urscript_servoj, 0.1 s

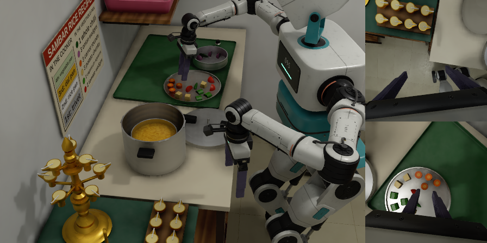R joints 66 84 -73 99 -95 75 6, 434 -486 64, 16 2 -99, 15 -99 1, 41. L joints 106 63 -99 119 -81 91 -125, 390 275 158, 0 0 -100, 0 -100 0, 128. Torso joints 301. Base. Camera 684 1256 1190, -11 -78 -62, -99 16 -3
servoj([1.1605, 1.4642, -1.2699, 1.7263, -1.6542, 1.3151, 0.1111]) # right
rq_move(174) # right
servoj([1.8524, 1.1058, -1.7267, 2.0738, -1.4150, 1.5946, -2.1809]) # left
rq_move(0) # left
set_torso([0.301])
set_base([0.000, 0.000, 0.0000])

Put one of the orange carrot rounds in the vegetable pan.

servoj([1.1515, 1.4160, -1.2714, 1.7207, -1.6908, 1.2961, 0.2415]) # right
servoj([1.8529, 1.1073, -1.7263, 2.0757, -1.4145, 1.5945, -2.1802]) # left
set_base([0.000, 0.000, 0.0003])
